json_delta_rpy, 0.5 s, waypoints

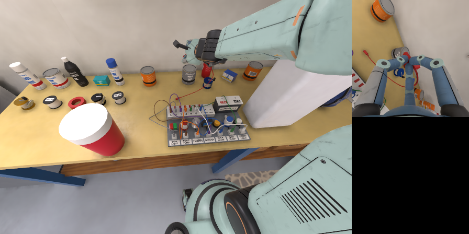R 600 96 354, 86 15 -49, 43 -75 51, 4, tips 0 -14 147, 8 2 140, -8 1 141. Base. Head -5 55. Camera 40 204 639, 57 -5 -82, -9 -100 0

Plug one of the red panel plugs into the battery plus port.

{"arm": {"position": {"x": -24.0, "y": -69.4, "z": -24.4}, "rotation": {"roll": -9.7, "pitch": 5.6, "yaw": -10.6}, "grip": 0.00, "thumb": {"thumb_x": 0.0, "thumb_y": 5.6, "thumb_z": -2.6}, "index": {"index_x": -15.6, "index_y": -4.9, "index_z": -10.3}, "middle": {"middle_x": 15.1, "middle_y": -4.6, "middle_z": -10.3}}, "base": {"forward": 0.0, "left": 0.1, "turn_left": 0.0}}
